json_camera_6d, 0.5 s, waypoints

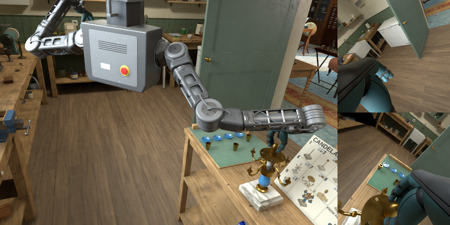R 442 142 1042, -6 88 47, -28 -46 84, 30, tips 15 24 124, 24 69 126, 7 70 125, -10 40 66. L -515 -535 1599, -6 89 46, -43 39 -81, 96, tips 15 12 123, 21 -106 124, 4 -106 125, -13 -107 122. Base. Camera 861, 6 -89 -46
{"right": {"position": [0.442, 0.142, 1.042], "rotation": [-0.958, 0.078, -0.277, -0.281, -0.464, 0.840], "gripper": 0.030, "thumb": [0.015, 0.024, 0.124], "index": [0.024, 0.069, 0.126], "middle": [0.007, 0.070, 0.125], "ring": [-0.010, 0.040, 0.066]}, "left": {"position": [-0.515, -0.535, 1.599], "rotation": [0.900, 0.249, -0.357, -0.431, 0.390, -0.814], "gripper": 0.096, "thumb": [0.015, 0.012, 0.123], "index": [0.021, -0.106, 0.124], "middle": [0.004, -0.106, 0.125], "ring": [-0.013, -0.107, 0.122]}, "base": [0.000, 0.000, 0.000]}

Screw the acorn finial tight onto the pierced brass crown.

{"right": {"position": [0.442, 0.142, 1.042], "rotation": [-0.977, 0.037, -0.212, -0.204, -0.463, 0.862], "gripper": 0.020, "thumb": [0.015, 0.029, 0.125], "index": [0.024, 0.063, 0.126], "middle": [0.007, 0.066, 0.125], "ring": [-0.010, 0.040, 0.065]}, "left": {"position": [-0.515, -0.536, 1.599], "rotation": [0.900, 0.249, -0.357, -0.430, 0.390, -0.814], "gripper": 0.096, "thumb": [0.015, 0.012, 0.123], "index": [0.021, -0.106, 0.124], "middle": [0.004, -0.106, 0.125], "ring": [-0.013, -0.107, 0.122]}, "base": [0.000, 0.000, 0.000]}
